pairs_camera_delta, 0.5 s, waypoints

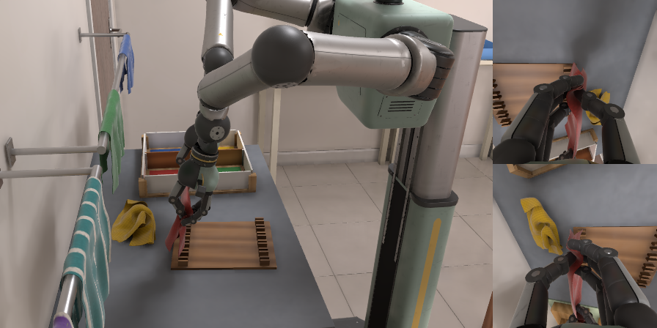R -144 30 1388, -28 87 40, 96 24 17, 0, tips 0 -7 143, 23 -2 144, 0 11 148, -23 -2 144. L -138 120 1223, -28 87 41, -96 -24 -16, 0, tips 0 8 143, 23 4 144, 0 -9 148, -23 3 144. Base. Camera 800, 3 -90 -44

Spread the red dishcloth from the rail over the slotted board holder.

R: position x=+9 y=+17 z=+9 rotation rx=+0.1 ry=-0.3 rz=+0.8 grip=+1 thumb thumb_x=+0 thumb_y=+9 thumb_z=-4 index index_x=+0 index_y=-1 index_z=-1 middle middle_x=+0 middle_y=-13 middle_z=-5 ring ring_x=+0 ring_y=-1 ring_z=-1 | L: position x=+12 y=+14 z=+8 rotation rx=-0.1 ry=+0.1 rz=-0.1 thumb thumb_x=+0 thumb_y=-10 thumb_z=-4 index index_x=+0 index_y=+0 index_z=+0 middle middle_x=+0 middle_y=+12 middle_z=-5 ring ring_x=+0 ring_y=+1 ring_z=-1 | base forward=+0 left=+0 turn_left=+0.0
